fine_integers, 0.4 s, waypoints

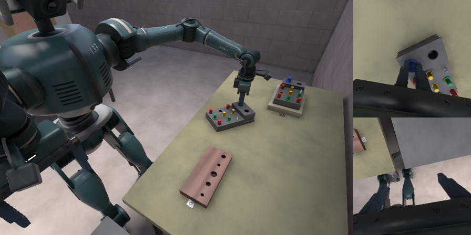R 337 -244 276, 0 0 -100, 0 -100 0, 110. L 473 484 67, 0 1 -100, 22 -98 -1, 15. Base. Camera 625 -264 582, -44 63 -64, 84 54 -5
33661,-24395,27574,-31388,-4,-55,11000,47341,48371,6744,-31158,-3409,-54,1468,0,0,0

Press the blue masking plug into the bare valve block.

33896,-24194,27543,-31414,-1,3,11000,47065,48573,4008,-31170,-3313,118,0,22,86,-6
